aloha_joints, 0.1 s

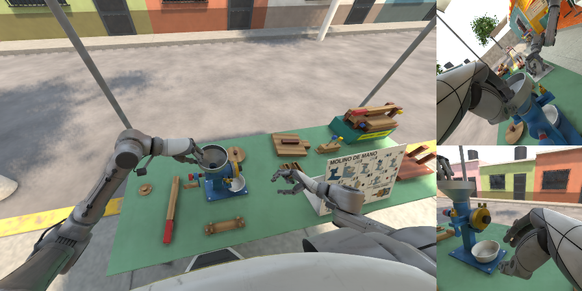R joints -34 65 -18 116 -13 17 90, 361 -331 162, 17 67 -72, 93 13 34, 35, tips 14 25 134, 26 76 135, 7 76 135, -11 43 71. L joints 25 30 -28 131 75 -69 -26, 470 -3 291, 6 -44 -90, 3 90 -44, 0, tips 17 -44 133, 26 -58 135, 8 -56 136, -11 -46 60. Torso joints 825. Base. Head -12 49. Camera 130 -17 761, 64 -13 -75, -20 -98 0
[0.442, 0.524, -0.482, 2.286, 1.317, -1.202, -0.455, 0.00, 0.017, -0.044, 0.133, 0.026, -0.058, 0.135, 0.008, -0.056, 0.136, -0.011, -0.046, 0.060, -0.585, 1.134, -0.318, 2.033, -0.220, 0.290, 1.564, 0.34, 0.014, 0.025, 0.134, 0.026, 0.076, 0.135, 0.007, 0.076, 0.135, -0.011, 0.043, 0.071, 0.825, 0.000, 0.000, 0.000, -0.201, 0.852]

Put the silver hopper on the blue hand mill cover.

[0.442, 0.524, -0.482, 2.287, 1.317, -1.202, -0.454, 0.00, 0.016, -0.065, 0.124, 0.023, -0.046, 0.130, 0.005, -0.042, 0.127, -0.011, -0.046, 0.060, -0.575, 1.137, -0.325, 2.031, -0.220, 0.282, 1.567, 0.35, 0.014, 0.023, 0.134, 0.026, 0.078, 0.135, 0.007, 0.078, 0.135, -0.011, 0.044, 0.071, 0.825, 0.000, 0.000, 0.000, -0.200, 0.853]
